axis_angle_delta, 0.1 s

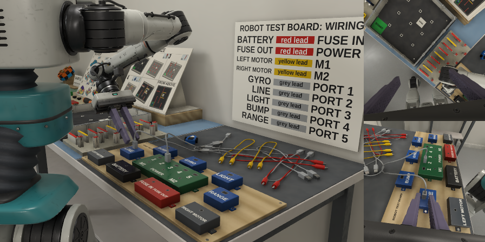R 263 -247 59, -53 -47 -70, -66 75 0, 21. L 439 -43 330, 0 0 -100, 0 -100 0, 128. Base. Camera -709 -447 364, 97 4 -25, 4 -100 0

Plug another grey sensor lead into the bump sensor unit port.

right position: 1.5 1.2 2.1
left position: 0.0 0.0 0.0
